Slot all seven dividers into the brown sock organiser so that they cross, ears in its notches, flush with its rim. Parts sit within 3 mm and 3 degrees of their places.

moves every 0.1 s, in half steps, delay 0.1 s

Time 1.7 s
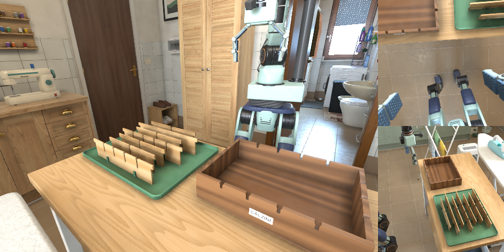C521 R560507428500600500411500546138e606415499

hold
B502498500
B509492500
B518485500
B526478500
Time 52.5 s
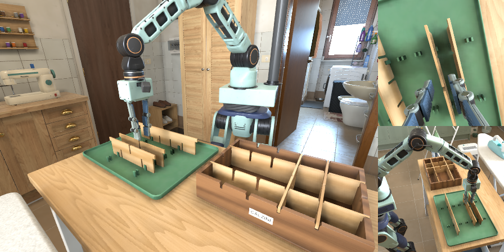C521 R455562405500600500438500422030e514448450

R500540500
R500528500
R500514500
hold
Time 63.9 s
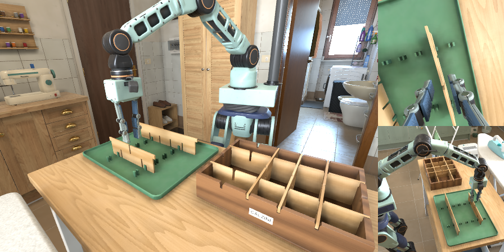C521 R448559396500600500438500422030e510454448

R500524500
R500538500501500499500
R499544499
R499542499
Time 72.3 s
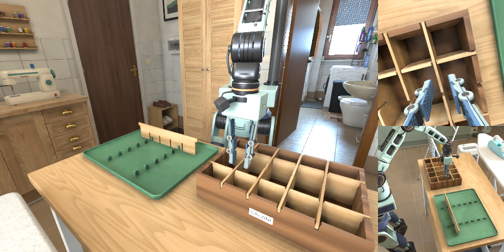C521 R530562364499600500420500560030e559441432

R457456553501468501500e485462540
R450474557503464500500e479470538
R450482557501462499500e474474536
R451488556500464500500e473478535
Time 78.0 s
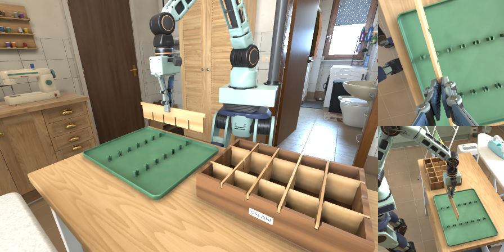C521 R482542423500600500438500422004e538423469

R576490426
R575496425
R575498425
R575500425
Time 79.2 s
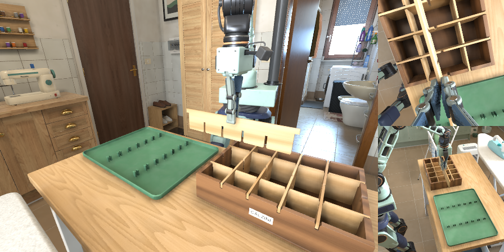C521 R532540374500600501438501422004e551430447

R570506431
R561508440
R552512450
R545516457
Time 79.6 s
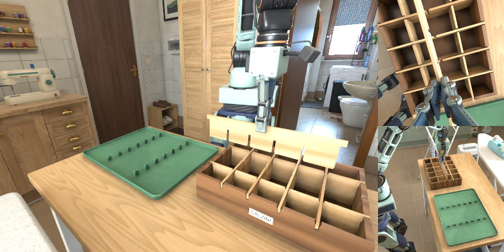C521 R547542360500600501438501422004e555436437

R533518468
R522518479
R511516488
R504512493
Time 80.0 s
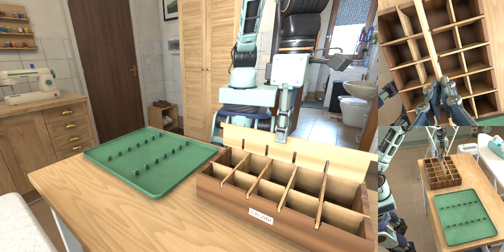C521 R553546353500600501438500422004e557440433

R501506499
hold
hold
R500500500
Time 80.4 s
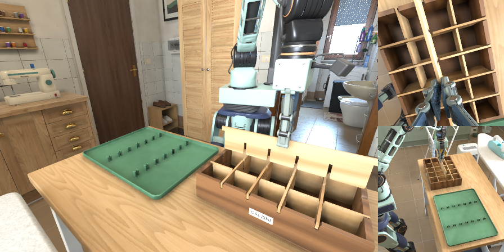C521 R554547353500600500438500422004e557441432

hold
R497506500
R496512499
R496520499
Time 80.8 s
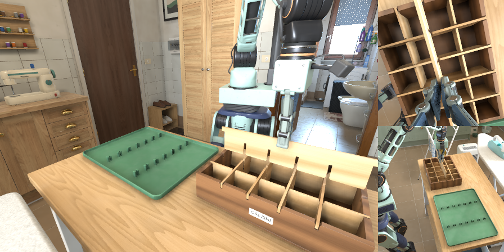C521 R553549353500600500438500422004e557441432

R499524499
R500526500
R500526500
R500530500
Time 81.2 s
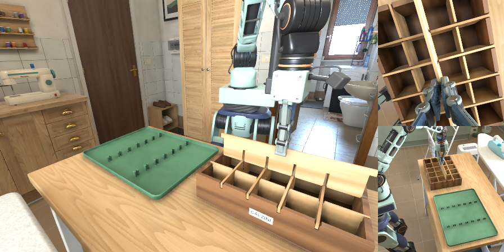C521 R553554353500600500438500422004e556444430

R500532500
R500534500e507512490
R500532500
R501532501
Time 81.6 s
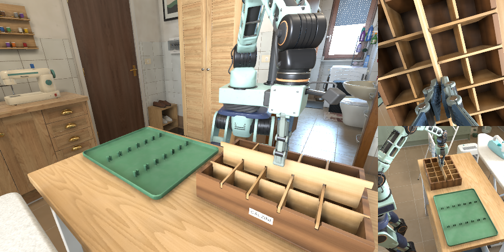C521 R553562353500600500438500422004e557447427

R500530500499500501500
R500530500
R500524500
R500518500
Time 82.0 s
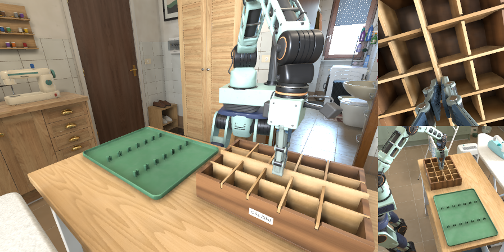C521 R553568353499600500438499422004e557449425

R500514500
R500508500
hold
hold
R500504500500500500524
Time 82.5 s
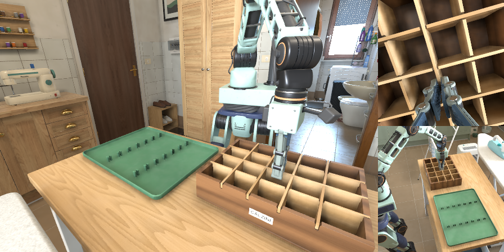C521 R553570353499600500438499422004e557450425

hold
hold
hold
hold
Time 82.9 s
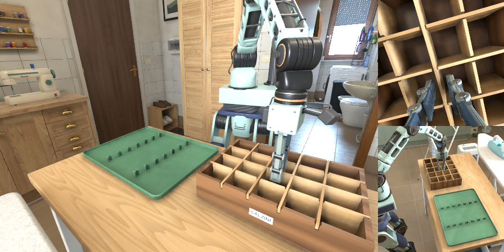C521 R553570353499600500438499422030e557450425

hold
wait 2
R500488500
R500472500
R500448500
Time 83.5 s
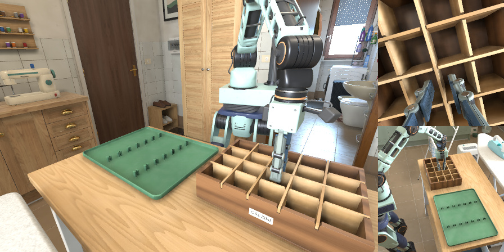C521 R553567353499600500438499422030e557448426

R500426503
R500410508
R502404518
R504408534
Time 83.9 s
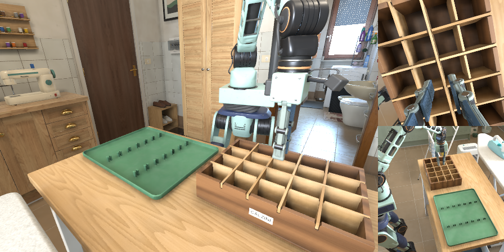C521 R553549355499600499438499422030e558439434

R506420546
R507440548
R507458545
R505474532
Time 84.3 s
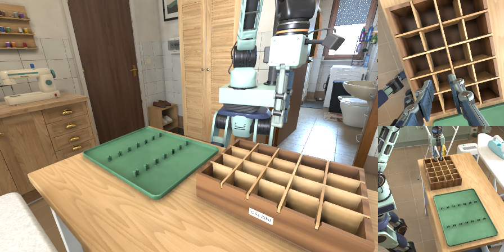C521 R555535365499600499438499422030e559429446

R502486518
R500494508
hold
hold
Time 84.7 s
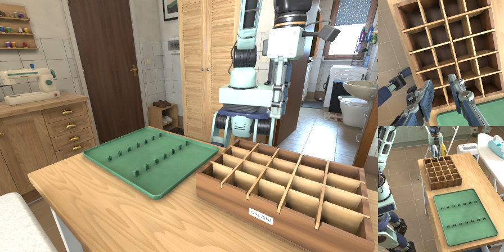C521 R555533368499600500438499422030e560428448

hold
hold
hold
hold
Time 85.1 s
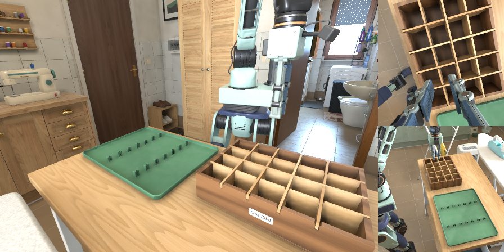C521 R555533368499600500438499422030e560428448

hold
hold
hold
hold
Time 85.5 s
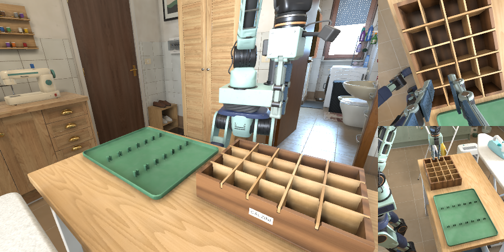C521 R555533368499600500438499422030e560428448

done
